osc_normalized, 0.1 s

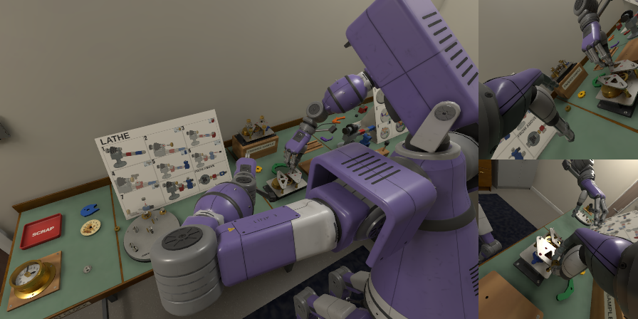R 431 -4 74, -5 6 -100, -21 97 7, 8, tips 15 36 124, 24 61 125, 6 57 124, -10 40 62. L 419 216 120, 42 -19 -89, -74 49 -45, 96, tips 15 12 123, 24 -105 124, 6 -106 125, -10 -40 66. Base. Camera -74 507 713, 66 -34 -67, -46 -89 0

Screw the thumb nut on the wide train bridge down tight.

[0.004, -0.001, -0.001, -0.001, 0.003, -0.178, 1.00, 0.000, 0.000, 0.000, 0.000, 0.000, 0.000, 0.000, 0.000, 0.000, 0.000, 0.003, -0.009, 0.000, 0.000, 0.000, 0.000, 0.000, 0.000, -1.00, 0.000, 0.000, 0.000, 0.000, 0.000, 0.000, 0.000, 0.000, 0.000, 0.000, 0.000, 0.000, 0.000, 0.000, 0.000]
